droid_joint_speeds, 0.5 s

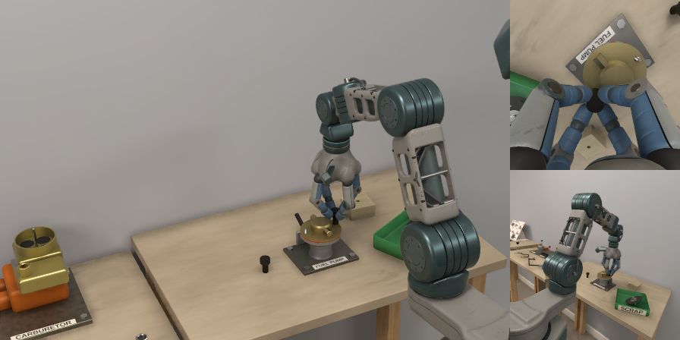R joints 15 6 18 100 0 62 -2, 590 -180 114, 0 0 -100, 95 -32 0, 16, tips 0 -18 157, 18 0 157, 0 17 157, -17 0 157. Torso joints 591. Base. Camera -461 1125 1142, 62 -62 -48, -72 -69 -4

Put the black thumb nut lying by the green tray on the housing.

[-0.28, 0.40, 0.03, -0.05, -0.01, 0.02, 1.97, 0.99, 0.000, 0.000, 0.000, 0.000, 0.000, 0.000, 0.000, 0.000, 0.000, 0.000, 0.000, 0.000, 0.000, 0.000, 0.000, 0.000]
